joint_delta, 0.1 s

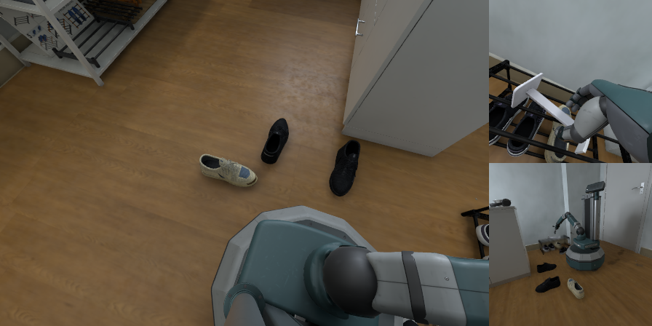R joints 77 46 75 21 26, 247 -694 359, 27 -1 -96, -13 -99 -3, 44, tips 16 17 124, 21 76 125, 4 76 125. Torso joints 16. Base. Head 20 63. Camera -1 194 948, 43 15 -89, 34 -94 0

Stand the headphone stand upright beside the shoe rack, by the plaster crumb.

R515531444512519501t500500500i500500500m500501500 B500500500
